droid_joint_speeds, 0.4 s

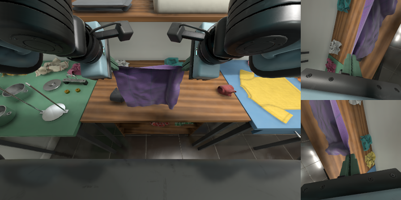R joints 123 37 -69 130 69 -101 -2, 478 -116 1066, 61 9 -78, 79 -6 61, 2. L joints 131 39 -77 130 72 -95 2, 477 118 1068, 61 -8 -79, -79 -8 -61, 2. Torso joints 377. Base. Head 0 54. Camera 198 0 1269, 58 0 -81, 0 -100 0

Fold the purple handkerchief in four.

[0.12, 0.03, -0.01, -0.03, 0.48, 0.01, 0.07, 1.00, 0.01, -0.02, 0.11, -0.03, 0.43, -0.07, 0.01, 1.00, 0.003, 0.000, 0.000, 0.000, 0.00, 0.00]
